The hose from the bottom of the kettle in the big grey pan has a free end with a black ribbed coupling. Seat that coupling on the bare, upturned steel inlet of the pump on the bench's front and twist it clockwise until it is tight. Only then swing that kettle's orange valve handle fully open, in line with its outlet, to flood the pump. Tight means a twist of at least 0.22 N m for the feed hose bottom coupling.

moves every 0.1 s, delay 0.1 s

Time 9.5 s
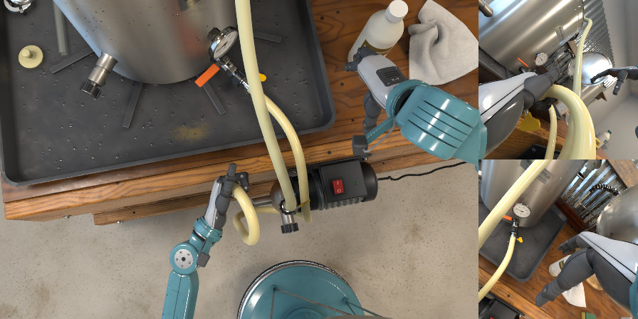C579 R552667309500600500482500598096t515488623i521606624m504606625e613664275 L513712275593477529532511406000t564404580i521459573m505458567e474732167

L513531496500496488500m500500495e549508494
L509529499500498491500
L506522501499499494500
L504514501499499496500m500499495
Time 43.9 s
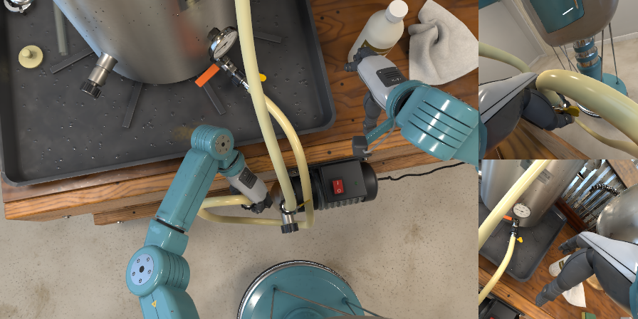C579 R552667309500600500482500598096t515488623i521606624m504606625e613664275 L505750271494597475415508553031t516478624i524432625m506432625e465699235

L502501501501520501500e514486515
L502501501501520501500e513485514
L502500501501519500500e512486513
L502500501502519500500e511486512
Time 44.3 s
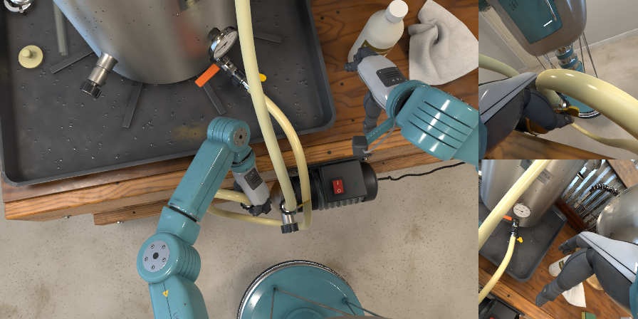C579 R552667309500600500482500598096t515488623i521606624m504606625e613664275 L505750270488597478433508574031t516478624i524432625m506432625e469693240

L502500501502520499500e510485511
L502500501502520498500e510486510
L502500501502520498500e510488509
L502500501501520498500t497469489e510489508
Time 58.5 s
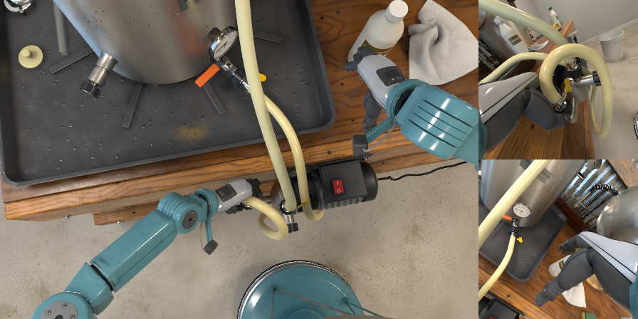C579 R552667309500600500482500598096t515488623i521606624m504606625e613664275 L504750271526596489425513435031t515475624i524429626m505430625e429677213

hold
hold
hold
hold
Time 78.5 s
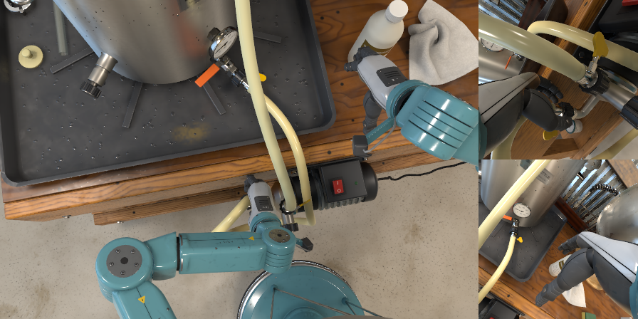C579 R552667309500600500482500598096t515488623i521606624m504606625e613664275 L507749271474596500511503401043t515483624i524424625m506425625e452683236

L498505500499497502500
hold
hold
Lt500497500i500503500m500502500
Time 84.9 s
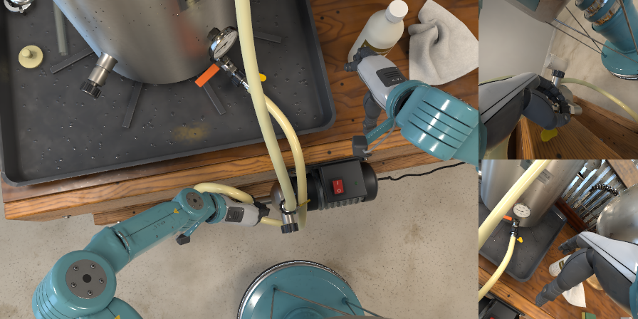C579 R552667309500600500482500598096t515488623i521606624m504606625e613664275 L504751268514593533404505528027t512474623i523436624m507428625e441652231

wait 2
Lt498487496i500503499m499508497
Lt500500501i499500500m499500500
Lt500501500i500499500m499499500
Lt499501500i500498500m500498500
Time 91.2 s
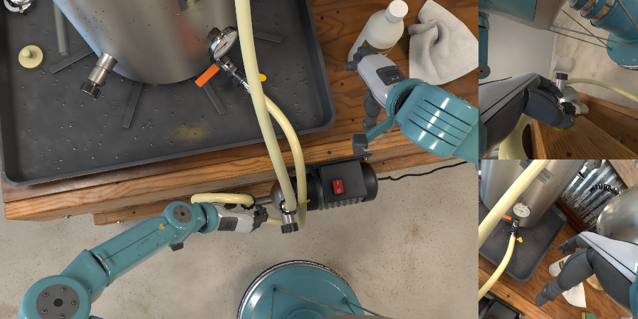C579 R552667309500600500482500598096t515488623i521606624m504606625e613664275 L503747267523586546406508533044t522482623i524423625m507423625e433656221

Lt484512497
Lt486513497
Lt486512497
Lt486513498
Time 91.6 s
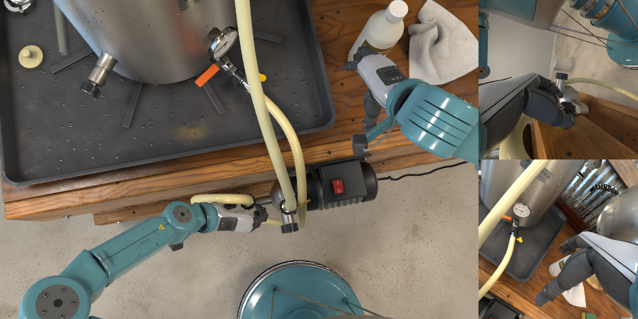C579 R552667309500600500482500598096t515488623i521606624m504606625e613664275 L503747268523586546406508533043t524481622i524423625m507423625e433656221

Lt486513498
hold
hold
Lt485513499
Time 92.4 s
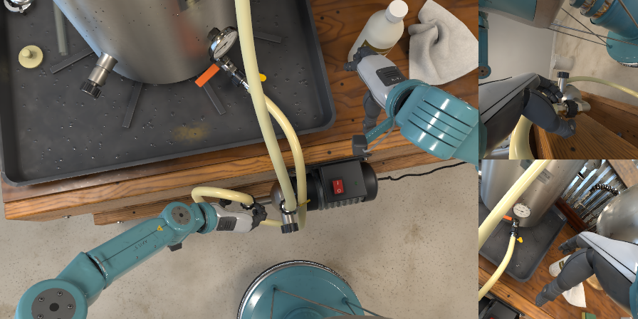C579 R552667309500600500482500598096t515488623i521606624m504606625e613664275 L502744268522585548406505533055t516493621i524423625m507423625e432653221

Lt494498499
Lt495496500
Lt496495500
Lt496494500
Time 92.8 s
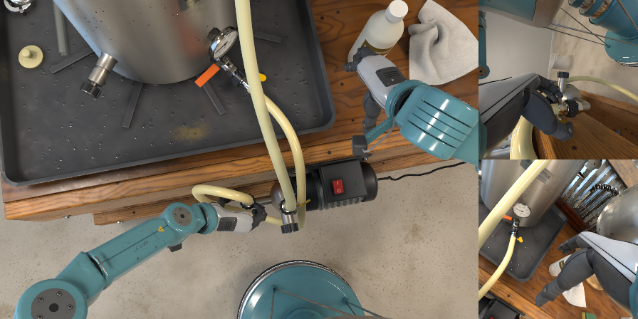C579 R552667309500600500482500598096t515488623i521606624m504606625e613664275 L502744268520585548406504533054t514492621i524423625m507423625e433653221

Lt496493500
Lt497492499
Lt497491499
L503499500500501500500t497491499
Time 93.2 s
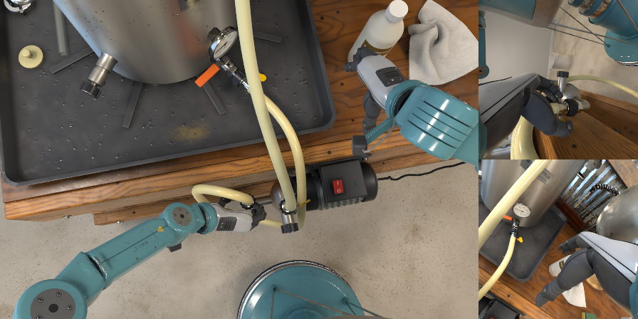C579 R552667309500600500482500598096t515488623i521606624m504606625e613664275 L502744268520585549405503532051t515489622i524423625m507423625e433652221

Lt497490499
Lt497489500
Lt498488500
L505504498t498486500
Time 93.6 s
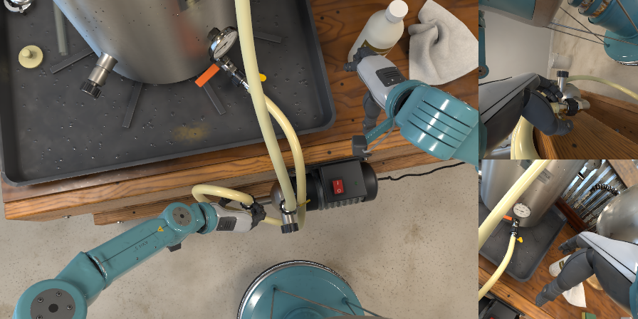C579 R552667309500600500482500598096t515488623i521606624m504606625e613664275 L502744268519585549405503532050t515488623i524423625m507423625e433652221

L507510497500502500500t498485499
L507511498501504500500t499484499
L506508499503506499500t500483499
L503504501506509499500
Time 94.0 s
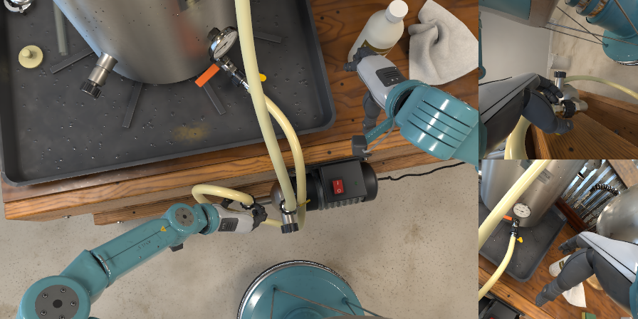C579 R552667309500600500482500598096t515488623i521606624m504606625e613664275 L503747268521584549407503536041t514479624i524423625m507423625e433656222

L499503502507511499500
L500503504508513499500t499499500
L501503506508513499500t499502500
L502503506507512498500t499504500
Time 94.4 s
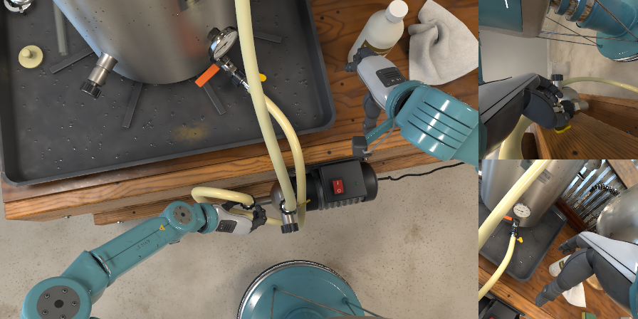C579 R552667309500600500482500598096t515488623i521606624m504606625e613664275 L503748269531579554414499550035t515474623i524423625m507423625e432660221

L503503506506510498500t498505501e499514498
L503503506505508499500t497506501
L503503506504506499500t496507501
L504503506503505499500t496508501
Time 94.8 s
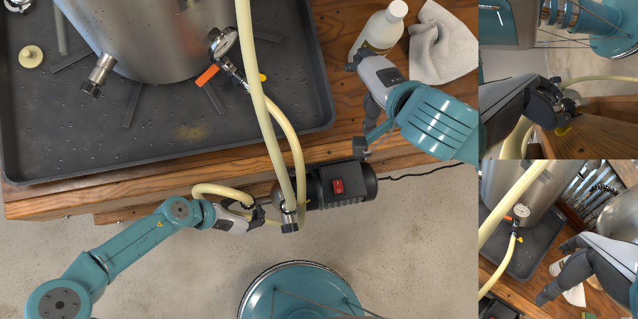C579 R552667309500600500482500598096t515488623i521606624m504606625e613664275 L504748270539573556421496561037t517475623i524423625m507423625e432664220

L504503506502504500500t495510501
L503502506502503500500t495510502
Lt494511502
Lt494512502
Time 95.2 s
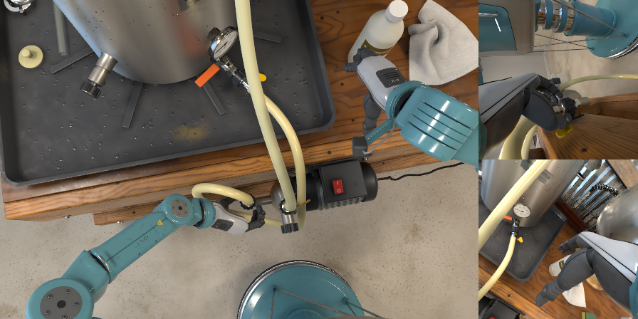C579 R552667309500600500482500598096t515488623i521606624m504606625e613664275 L504748269542572556424494565039t517477623i524423625m507423625e432664220

L503502507t493513501
Lt493513501
L503502509t492514501
L504502511t492514501
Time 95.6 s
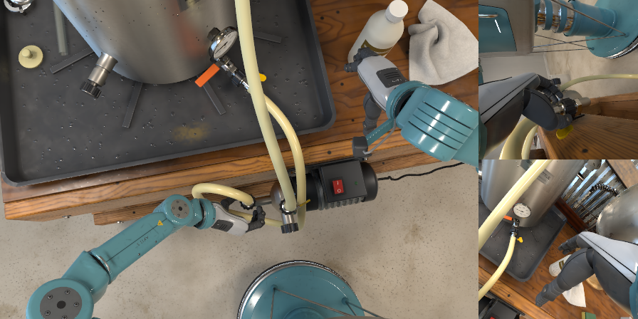C579 R552667308500600500482500598096t515488623i521606624m504606625e613664275 L505748269542572556424494565040t517478624i524423625m507423625e432664221

L505502513t492515501
L505502514t491515500
L505502515t490516500
L504503515t490517500
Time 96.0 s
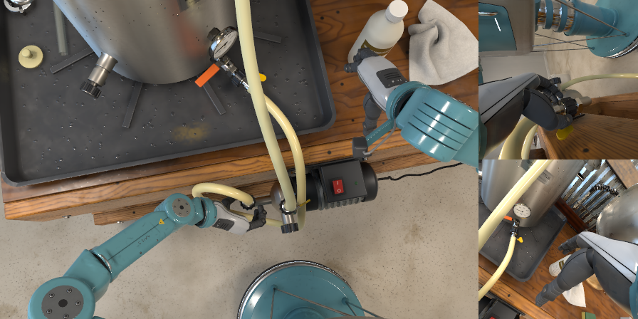C579 R552667308500600500482500598096t515488623i521606624m504606625e613664275 L505748270542572556424494564040t518479624i524423625m507423625e433664221

L504503514t489518500
Lt488519500
Lt488520500
Lt488520500
Lt487521500
L504503516
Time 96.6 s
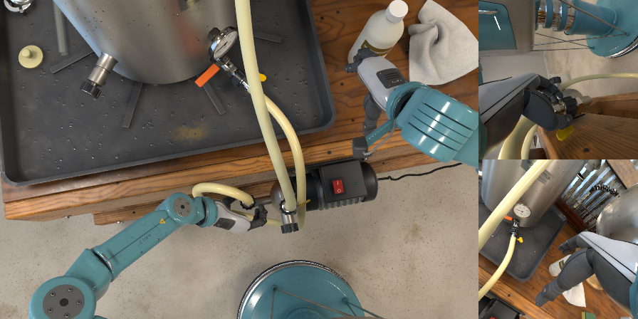C579 R552667308500600500482500598096t515488623i521606624m504606625e613664275 L506748270541572556424494564040t518479623i524423625m507423625e433664222

L505503517t487522500
L505503518t486523500
L505503518
L505503518t485524499
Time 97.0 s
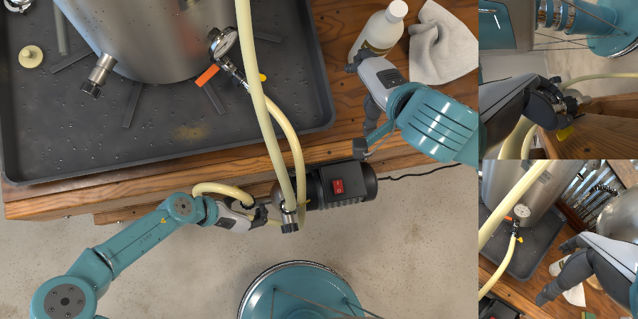C579 R552667308500600500482500598096t515488623i521606624m504606625e613664275 L506748271541572556423495564041t518479624i524423625m507423625e433664222

hold
Lt484524498
Lt483525498
L504504518501501499500
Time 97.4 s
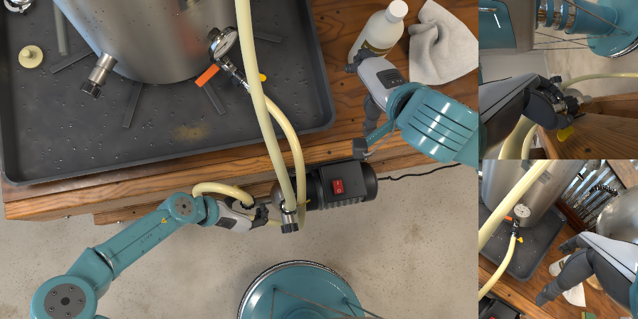C579 R552667308500600500482500598096t515488623i521606624m504606625e613664275 L506748271541572556423495564042t519480624i524423625m507423625e433664222

L504503517501497499500t483525498
L505503515501493500500t482525497
L505502514501492500500t482525497
L504501513501492500500t482524497
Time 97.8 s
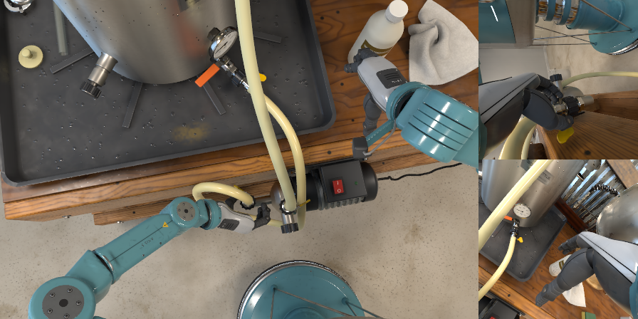C579 R552667308500600500482500598096t515488623i521606624m504606625e613664275 L507748271536572559417495556045t517483624i524423625m507423625e432664221

L502500512501492500500t483522497
L501500511501493500500t483520497
Lt484518497
Lt484517497
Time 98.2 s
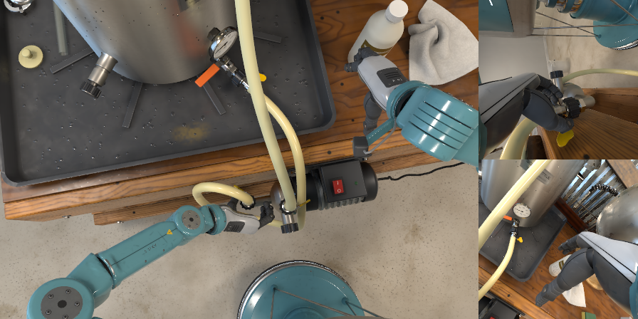C579 R552667308500600500482500598096t515488623i521606624m504606625e613664275 L508748271530572562412495548048t516486625i524423625m507423625e432664220

Lt485515497
Lt485514497
Lt486513497
Lt486512497
Lt487510497
Lt487509497
Lt488508497
Lt488506498
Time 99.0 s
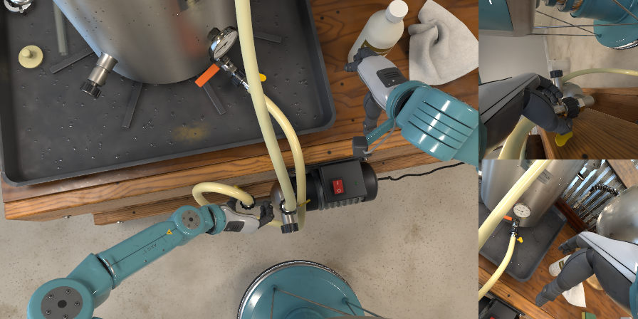C579 R552667309500600500482500598096t515488623i521606624m504606625e613664275 L508749271530572562412495547046t516484622i524423625m507423625e432665220

Lt488506498
Lt488506499
Lt488506499
Lt488505499
hold
Lt489504500
Lt489504500
Lt489503500
Lt489503500
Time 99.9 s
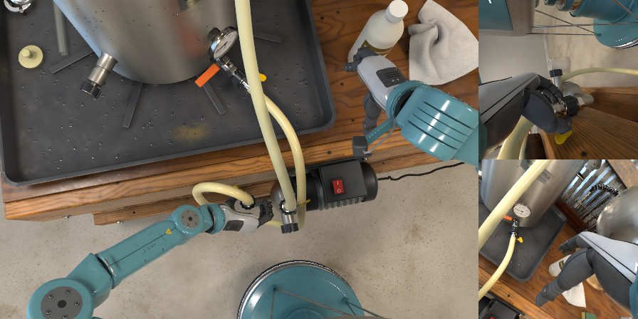C579 R552667309500600500482500598096t515488623i521606624m504606625e613664275 L507749272530572563412495547043t517481621i524423625m507423625e432665220

Lt489502500
L501501506
L500503506t489503500
L500505505t490504501
L500506505
L501506506t493505502
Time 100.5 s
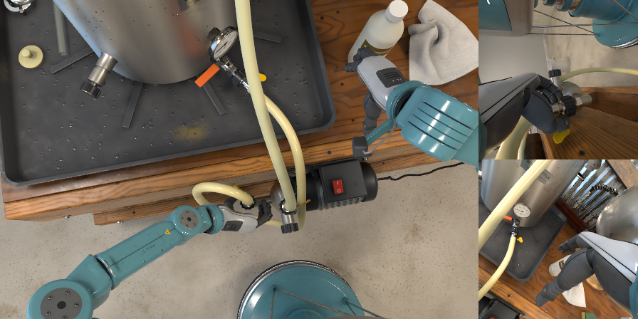C579 R552667308500600500482500598096t515488623i521606624m504606625e613664275 L507750271529572563412494547042t512480621i524423625m507423625e431666219

L501506507500500500500t496505502
Lt498505502
Lt499505502
L501502505t499505501
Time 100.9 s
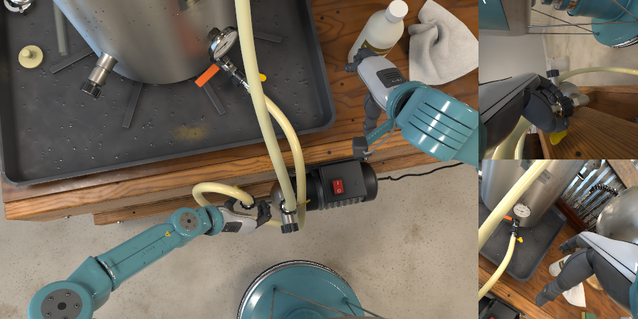C579 R552667309500600500482500598096t515488623i521606624m504606625e613664275 L507751272529572564412494547043t512481623i524423625m507423625e432667220

Lt499505501
Lt499509501i500497500m500496500
L498500501t500510501
L497499499t499510500
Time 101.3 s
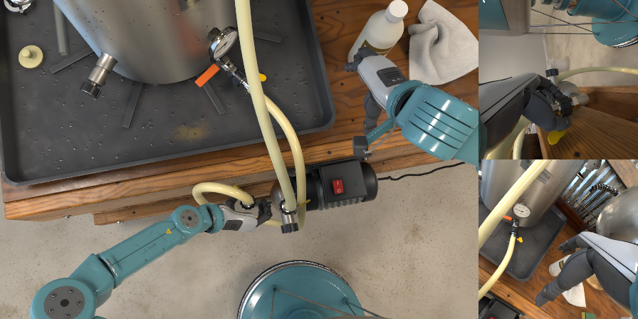C579 R552667309500600500482500598096t515488623i521606624m504606625e613664275 L507752272529572563412494547047t513484625i524422625m507422625e432667220

L496499496t500507500
L496499494
L495499493t501499500
L496500495t502496500
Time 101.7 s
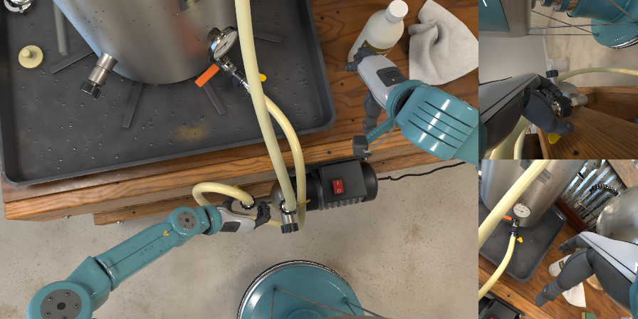C579 R552667309500600500482500598096t515488623i521606624m504606625e613664275 L505751270529572563412494547057t513492625i524420625m507419625e430666218

L498500497t502495499
Lt501496500
hold
hold
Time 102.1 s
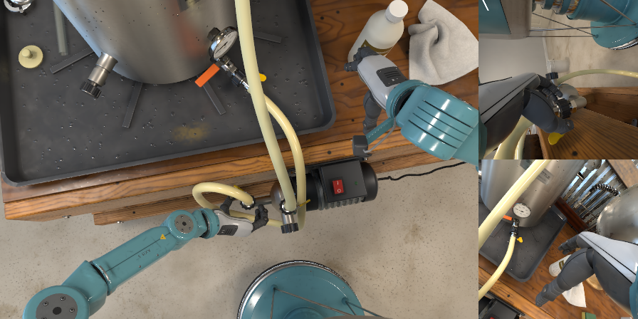C579 R552667309500600500482500598096t515488623i521606624m504606625e613664275 L504751269529572563412494547052t515487625i524420625m507419625e430666217

L500499500499499500500t500504500i500495500m500496500
L500497501498497501500t500510500i500490500m500490500
L500495501497494501500t500513500i500486500m500487500
L501493501496492501500i500490500
L501491501495490502500
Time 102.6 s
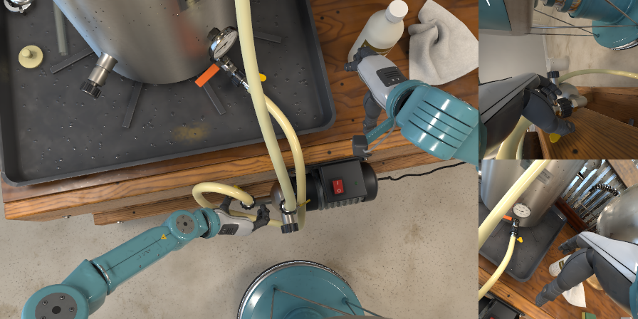C579 R552667309500600500482500598096t515488623i521606624m504606625e613664275 L504749270525574562409495542073t515497625i524409625m507409625e430663218

L500489501493488502500
L500487501492486502500
L500486501491485502500
L499487500493487501500
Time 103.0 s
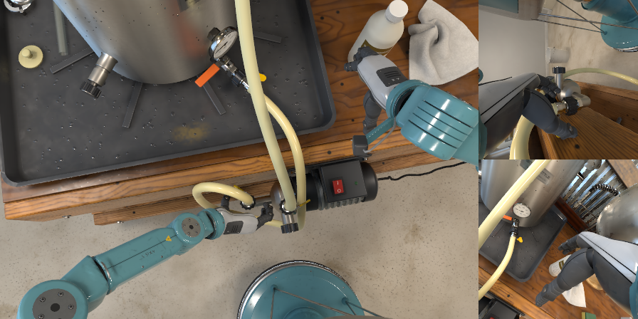C579 R552667309500600500482500598096t515488623i521606624m504606625e613664275 L504745270511581558403496525079t515500625i524406625m507406625e433652222

L499490500494490501500
L500491501495492500500
L500491502496492500500e502491500
L499489501494490500500e502490499
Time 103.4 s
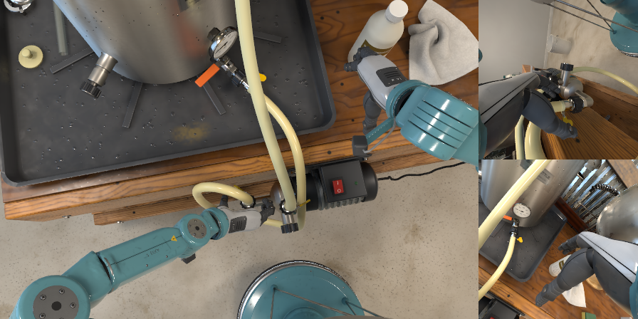C579 R552667309500600500482500598096t515488623i521606624m504606625e613664275 L503740270503585552401497510079t515501625i524406625m507406625e435646223

L498486500491486500500e502485498
L498483501491484500500e502484498
L498483501491484499500e503484497
L496484502491484498500e504483497
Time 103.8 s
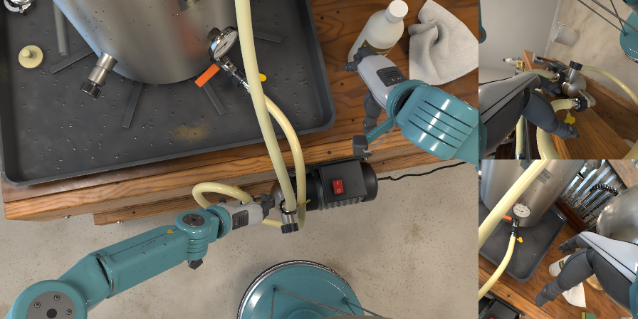C579 R552667309500600500482500598096t515488623i521606624m504606625e613664274 L502734270493591541401497490079t515500625i524406625m507406625e436640222

L495485502490484498500e504485497
L494485503490484497500e502487495
L494483504492484497500e500487493
L492485504492483497500e499491493
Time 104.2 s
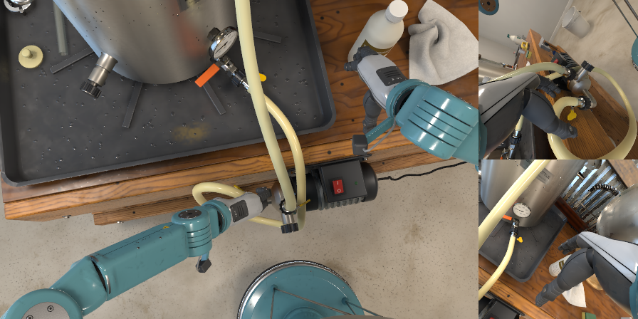C579 R552667309500600500482500598096t515488623i521606624m504606625e613664275 L499728270489596526405498468079t515500625i524406625m507406625e437634220

L492488506492483496500e497496493
L492489508492484495500e494500492
L491489507492484495500e491506491
L490489508493484495500e491507491
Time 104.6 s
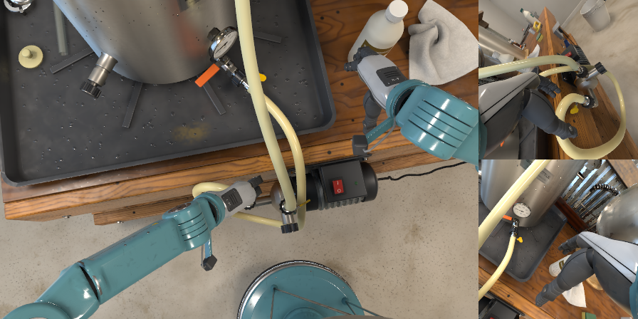C579 R552667309500600500482500598096t515488623i521606624m504606625e613664275 L496723272490599512416498446079t515500625i524406625m507406625e435633216

L490490509493484494500e491510492
L491491511494484494500e490512492
L491491511494484493500e491513493
L490492513494484493500e492512494
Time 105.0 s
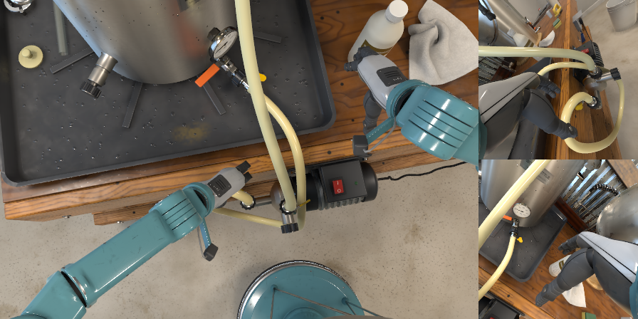C579 R552667309500600500482500598096t515488623i521606624m504606625e613664275 L492718276497600500431498428079t515500625i524406625m507406625e431638213

L490493514495484493500e494512496
L491495515496484492500e494514497
L491496516497483492500e495514498
Re499501500 L490497518497483492500e496513499
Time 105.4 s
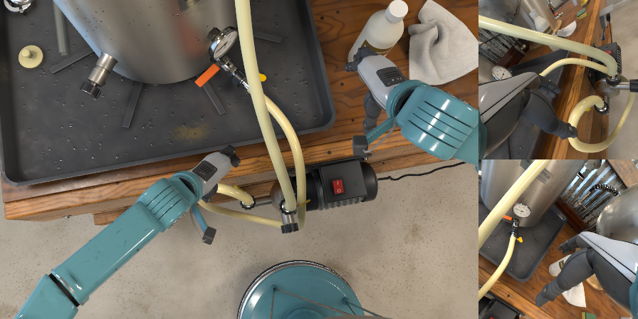C579 R552667309500600500482500598096t515488623i521606624m504606625e613664275 L489715282510599493450499413079t515500625i524406625m507406625e428644212

L491498518497484491500
L491498518498484491500
L491498518499484491500
L491498519499484491500
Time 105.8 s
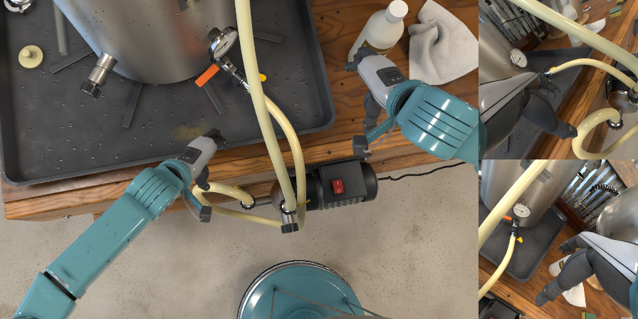C579 R552667309500600500482500598096t515488623i521606624m504606625e612664275 L485714289524597494473500404079t515500625i524406625m507406625e428647212

L490499519500484491500
L491499519501484492500
L491500519501484492500
L491500519501484491500
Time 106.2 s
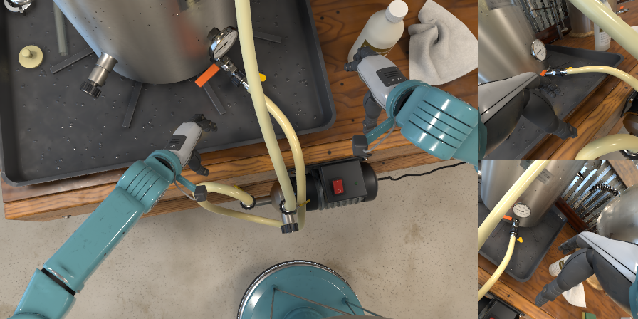C579 R552667309500600500482500598096t515488623i521606624m504606625e612664275 L482714298537593501497502400079t515500625i524406625m507406625e428648213

L491500519502484491500e502502504
L491499519502483491500e502503504
L492499518503483491500e501506503
L491499518504483492500
